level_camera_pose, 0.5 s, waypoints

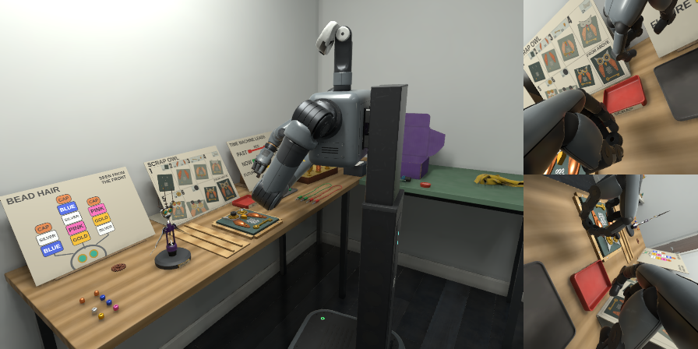R -32 460 1585, -39 90 20, -41 2 -91, 29, tips 17 15 108, 27 77 109, 6 44 74, -13 40 67. L 29 493 1414, -1 100 2, 96 1 -29, 18, tips 17 -29 123, 25 -64 125, 6 -64 124, -13 -42 57. Base. Camera 1378, -1 28 96, 100 4 0
R492615646461590520459502409029t500500500i500500500m500500500r500500500 L507623603499600502596501471018t500500500i500500500m500500500r500500500 B500500500

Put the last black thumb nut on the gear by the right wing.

R492615646461590520459503409028m500499499 L482624585499600501599501515004t501491498i500504498m500505499
